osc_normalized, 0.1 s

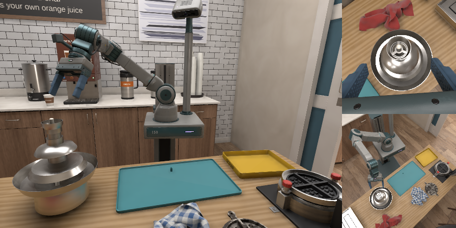R 541 -354 1166, 49 -24 -84, -44 -90 0, 97. Camera 1165 -52 1254, -97 7 -25, 7 100 1

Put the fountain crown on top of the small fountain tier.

done
